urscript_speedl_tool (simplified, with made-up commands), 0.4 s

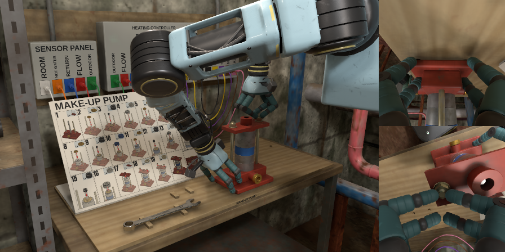R 201 266 981, 0 100 0, -94 0 -33, 8, tips 19 -11 110, 19 12 110, -19 9 109, -19 -9 109. L 104 422 890, 44 84 32, -59 0 81, 73, tips 19 45 131, 19 -45 131, -19 -37 132, -19 37 133. Base. Camera 464, 0 28 96, 100 0 0

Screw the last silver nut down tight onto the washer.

right: speedl(in_tool([0.003, -0.011, 0.001, 0.01, 0.02, 0.58]), a=5)
right: rq_move(255)
right: set_thumb([0.000, 0.012, -0.006])
right: set_index([0.000, -0.015, -0.009])
right: set_middle([0.000, -0.004, -0.007])
right: set_ring([0.000, 0.005, -0.006])
left: speedl(in_tool([0.000, 0.000, 0.000, 0.00, 0.00, 0.00]), a=5)
left: rq_move(88)
left: set_thumb([0.000, 0.000, 0.000])
left: set_index([0.000, 0.000, 0.000])
left: set_middle([0.000, 0.000, 0.000])
left: set_ring([0.000, 0.000, 0.000])
set_base([0.000, 0.000, 0.000])
